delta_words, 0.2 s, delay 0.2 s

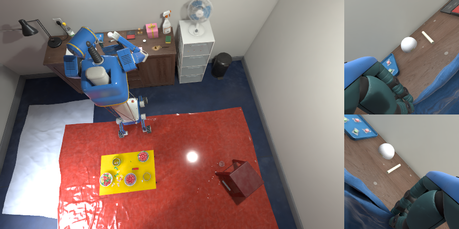R -609 1364 1397, -1 100 1, -21 -1 98, 0, tips 15 33 123, 21 46 124, 5 44 124. L -806 1363 1358, -1 100 1, 20 1 -98, 0, tips 15 -33 123, 21 -44 123, 5 -42 122. Base. Camera 1821, 0 94 35, 100 0 0

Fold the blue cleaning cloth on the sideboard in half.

R right 9 up 18 near 83 tipnear 3 cw 5 tipright 1 open 1t504532485i497478487m500491494 L right 6 up 17 near 70 tipnear 3 cw 5t505469486i497520487m501506496 B500500500
